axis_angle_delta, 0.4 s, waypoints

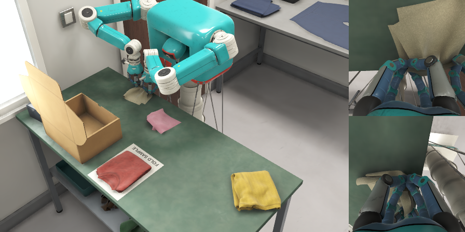R 257 -150 31, 5 6 -100, -77 63 0, 0, tips 0 -7 121, 5 0 123, 0 7 120, -11 0 123. L 249 -49 30, 8 -4 -100, 75 -65 9, 4, tips 0 10 119, 3 0 121, 0 -8 123, -10 0 121. Base. Camera 1237 1293 1257, -50 -58 -64, -74 67 -3

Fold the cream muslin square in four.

right position: 0.0 -0.3 0.0; rotation: 0.29 -0.96 -0.05 0.8; gripper: 4.4; thumb: 0.0 -2.1 0.1; index: 2.2 0.0 0.0; middle: 0.0 2.2 0.3; ring: -1.8 0.0 0.0
left position: 0.0 0.3 0.1; rotation: -0.34 -0.94 0.00 0.8; gripper: 4.3; thumb: 0.0 1.9 0.4; index: 2.5 0.0 0.2; middle: 0.0 -2.0 0.0; ring: -1.9 0.0 0.3
base: 0.0 0.0 -0.1
